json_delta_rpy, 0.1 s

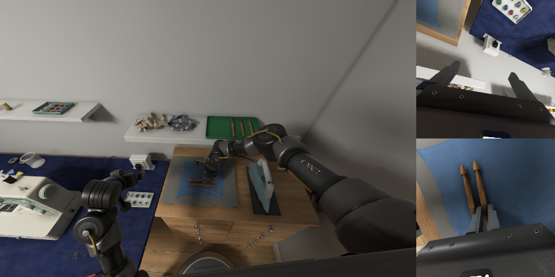R 537 -21 888, 3 26 -97, 99 -15 0, 12. L 467 308 1108, 69 15 -71, -21 98 1, 110. Base. Head -5 45. Camera 131 -7 1646, 70 -6 -71, -9 -100 0

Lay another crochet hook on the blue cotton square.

{"right": {"grip": 0.24}}
